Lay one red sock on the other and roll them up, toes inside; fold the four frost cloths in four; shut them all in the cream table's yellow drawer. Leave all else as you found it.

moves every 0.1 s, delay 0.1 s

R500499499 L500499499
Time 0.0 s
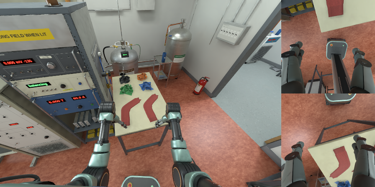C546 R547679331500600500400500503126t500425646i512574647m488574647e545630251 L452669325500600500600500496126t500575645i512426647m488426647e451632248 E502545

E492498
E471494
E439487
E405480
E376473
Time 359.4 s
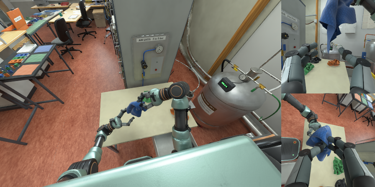C553 R498619321430569519482458589000t500490647i512506648m488506648e548631251 L480662323584466542545500411055t500536645i512464646m488465647e440629239 E488552

L511495504
L506497502
hold
hold
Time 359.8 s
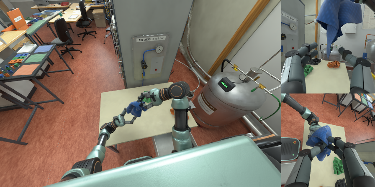C553 R498619321430569519482458589000t500490647i512506648m488506648e548631251 L485660325584466542545500411055t500536645i512464646m488465647e443629240 E488552

hold
Lt500496500i500505500m500505500
hold
Lt500495500m500505500
Lt500496500i500505500m500505500
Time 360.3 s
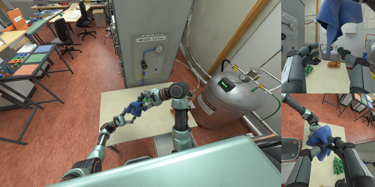C553 R498619321430569519482458589000t500490647i512506648m488506648e548631251 L485660325584466542545500411048t500533645i512468646m488469647e443629240 E488552

Lt500496500m500505500
Lt500496500i500505500m500505500
Lt500496500i500504500m500505500
Lt500496500i500504500m500505500
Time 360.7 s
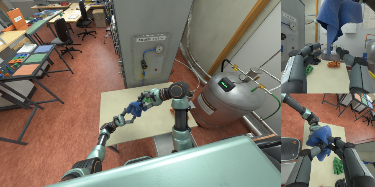C553 R498619321430569519482458589000t500490647i512506648m488506648e548631251 L485660325584466542545500411038t500529645i512473646m488474647e443629240 E488552

Lt500496500i500504500m500505500
Lt500496500i500504500m500505500
Lt500496500i500504500m500505500
Lt500496500i500504500m500505500
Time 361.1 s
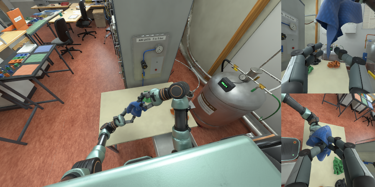C553 R498619321430569519482458589000t500490647i512506648m488506648e548631251 L485660325584466542545500411028t500524645i512477646m488480647e443629240 E488552

Lt500496500i500504500m500505500
Lt500496500i500504500m500505500
Lt500496500i500504500m500505500
Lt500496500i500504500m500505500
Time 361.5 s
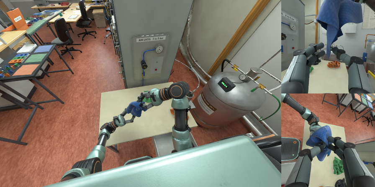C553 R498619321430569519482458589000t500490647i512506648m488506648e548631251 L485660325584466542545500411018t500519645i512482646m488486647e443629240 E488552

Lt500496500i500504500m500505500
Lt500496500i500504500m500505500
Lt500496500i500504500m500505500
Lt500496500i500504500m500505500
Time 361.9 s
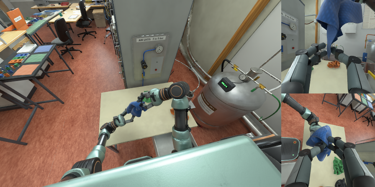C553 R498619321430569519482458589000t500490647i512506648m488506648e548631251 L485660325584466542545500411008t500514645i512487646m488491647e443629240 E488552

Lt500496500i500504500m500504500
Lt500496500i500504500m500504499
Lt500496500i500504500m500505499
Lt500496500i500505500m500505500
